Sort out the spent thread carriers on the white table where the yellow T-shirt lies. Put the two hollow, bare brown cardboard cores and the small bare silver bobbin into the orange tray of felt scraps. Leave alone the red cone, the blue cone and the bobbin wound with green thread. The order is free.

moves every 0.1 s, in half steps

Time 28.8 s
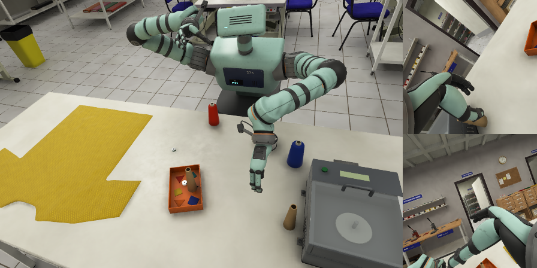C542 R489580444551527419423473442081t513490603i518589604m503590605e422596524 L529653358514597482536512592040t512487604i520435605m505435605e594611429

L575502438492498483500
L571502440492498485500
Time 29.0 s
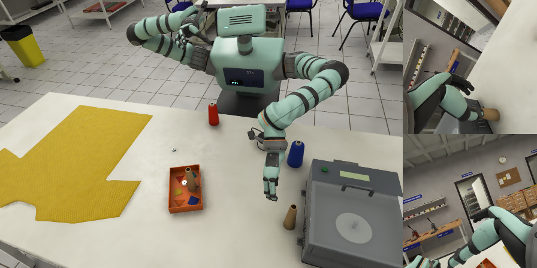C542 R489580444551527419423473442081t513490603i518589604m503590605e422596524 L537653350520596480537512592040t512487604i520435605m505435605e595612429

L558498450493498487500
L540498468495498491500
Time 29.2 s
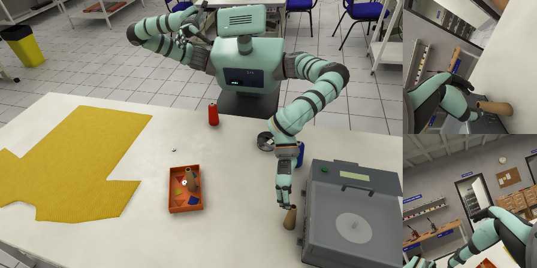C542 R489580444551527419423473442081t513490603i518589604m503590605e422596524 L544654344525594478537512592040t512487604i520435605m505435605e595614428

L522498484497498494500
L511496495
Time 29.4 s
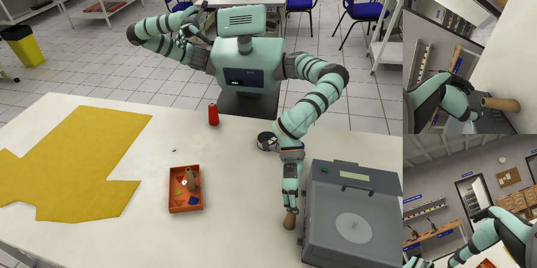C542 R489580444551527419423473442081t513490603i518589604m503590605e422596524 L547654342527593477536512592040t512487604i520435605m505435605e595614428

hold
hold
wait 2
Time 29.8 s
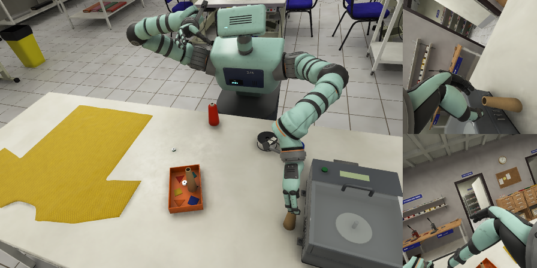C542 R489580444551527419423473442081t513490603i518589604m503590605e422596524 L547654342528593477536512592040t512487604i520435605m505435605e595614428

hold
L498496504
hold
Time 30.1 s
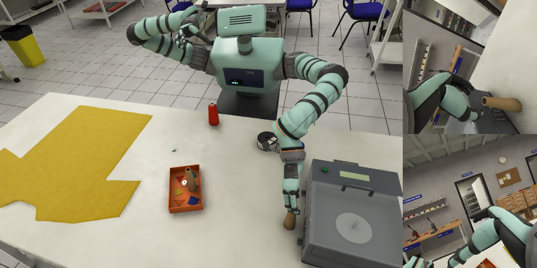C542 R489580444551527419423473442081t513490603i518589604m503590605e422596524 L547654342528593477536512592040t512487604i520435605m505435605e595614428

L500496504
hold
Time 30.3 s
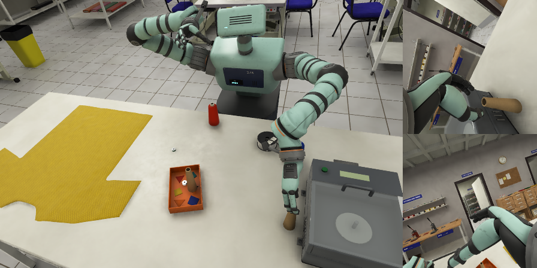C542 R489580444551527419423473442081t513490603i518589604m503590605e422596524 L547654342528593477536512592040t512487604i520435605m505435605e595614428

hold
L500508504t500499500
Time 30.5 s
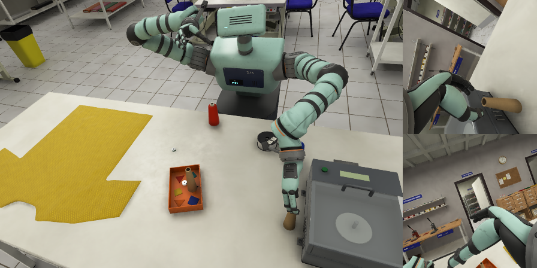C542 R489580444551527419423473442081t513490603i518589604m503590605e422596524 L547654342528593477536513592040t512487604i520435605m505435605e595614428

L500520504i500501500
L502536504
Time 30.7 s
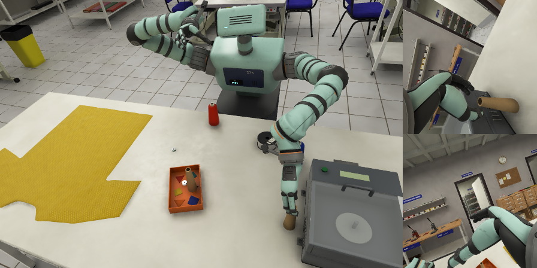C542 R489580444551527419423473442081t513490603i518589604m503590605e422596524 L547657342528593476536513592039t512486604i520435605m505435605e595615428

L502548504
L502544502
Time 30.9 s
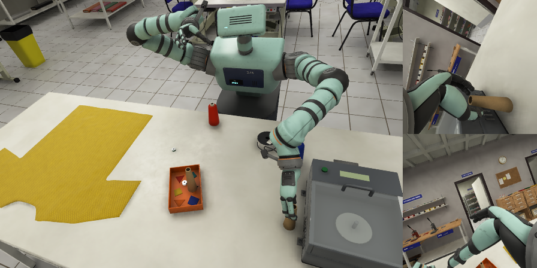C542 R489580444551527419423473442081t513490603i518589604m503590605e422596524 L547663342528593477536512592039t512486604i520435605m505435605e596617427

L502532502
L502522504
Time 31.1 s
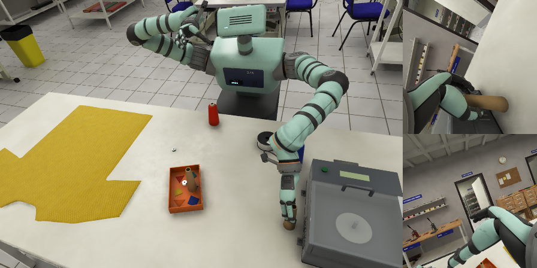C542 R489580444551527419423473442081t513490603i518589604m503590605e422596524 L547667342528593477536512592039t512486604i520435605m505435605e596619427

L502512504
hold
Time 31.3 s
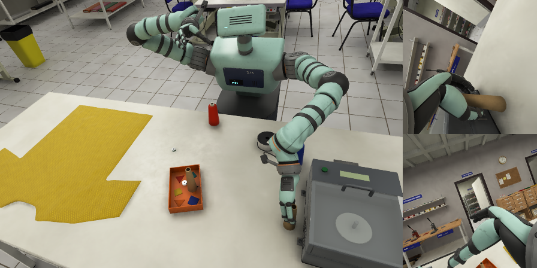C542 R489580444551527419423473442081t513490603i518589604m503590605e422596525 L547668342528593477536513592039t512486604i520435605m505435605e596620426

L500500502
hold
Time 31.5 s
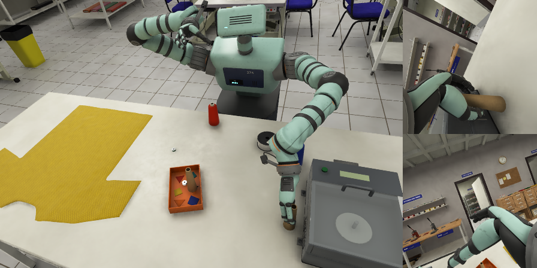C542 R489580444551527419423473442081t513490603i518589604m503590605e422596525 L547668342528593477536512592039t512486604i520435605m505435605e596620426

hold
Lt500497500i500502500m500503500
Lt500492500i500508500m500508500
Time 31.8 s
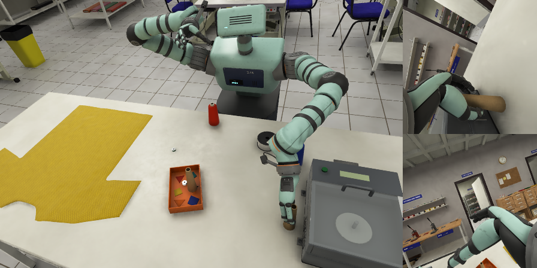C542 R489580444551527419423473442081t513490603i518589604m503590605e422596524 L546668342528593477536512592036t513485604i520436605m505436605e596620426

Lt500488500i500512500m500512500
Lt500497500i500501500m500501500
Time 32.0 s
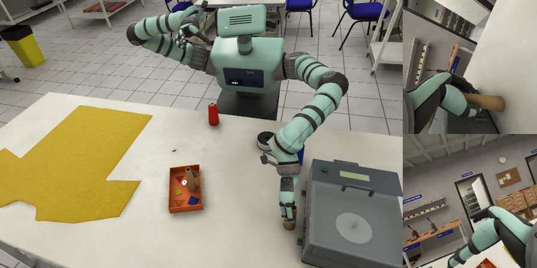C542 R489580444551527419423473442081t513490603i518589604m503590605e422596524 L547668342528593477536512592022t513478605i520444605m505443605e596620426

Li500501500m500501500
Lt500501500i500501500m500501500
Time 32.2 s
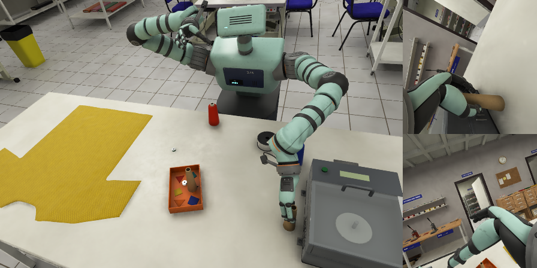C542 R489580444551527419423473442081t513490603i518589604m503590605e422596524 L547668342528593477536512592025t512480604i520442605m505442605e596620426

Lt501495499i499504499m500504499
Lt500498500i500502500m500502500
